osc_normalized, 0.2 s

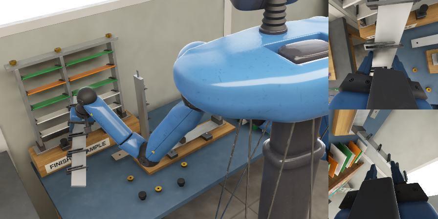R 441 -116 238, 97 2 -23, 11 83 55, 42. L 491 589 285, 45 24 -86, -9 -95 -31, 56. Base. Camera -755 605 1074, 81 -26 -52, -35 -93 -7

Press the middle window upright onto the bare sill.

[-0.009, 0.270, 0.076, -0.214, -0.223, 0.175, 0.11, 0.137, -0.195, 0.243, 0.118, -0.142, -0.200, 0.03, 0.000, 0.000, 0.000]
